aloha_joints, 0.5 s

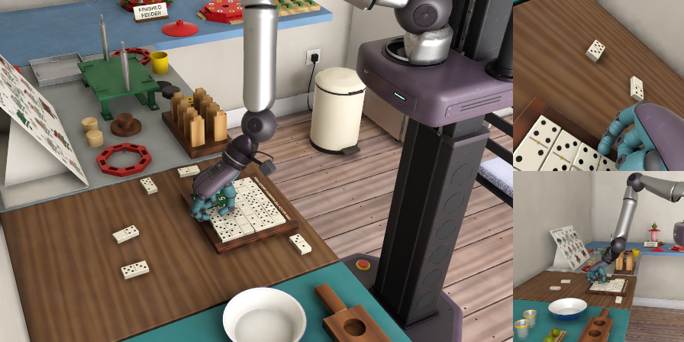R joints 34 75 29 107 16 -35 -49, 526 -27 20, 0 0 -100, 100 -2 0, 11, tips 17 28 107, 18 64 108, 6 45 62, -10 42 56, -22 41 51. Torso joints 812. Base. Camera 910 896 869, -38 -72 -58, -89 45 3
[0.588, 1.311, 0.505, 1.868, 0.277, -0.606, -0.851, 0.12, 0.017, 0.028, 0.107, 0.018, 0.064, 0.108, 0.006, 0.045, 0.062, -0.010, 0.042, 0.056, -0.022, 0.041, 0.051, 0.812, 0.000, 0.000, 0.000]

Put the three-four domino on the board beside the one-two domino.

[0.588, 1.314, 0.504, 1.866, 0.274, -0.607, -0.850, 0.17, 0.017, 0.024, 0.107, 0.018, 0.067, 0.108, 0.006, 0.045, 0.062, -0.011, 0.042, 0.057, -0.021, 0.041, 0.051, 0.812, 0.000, 0.000, 0.000]
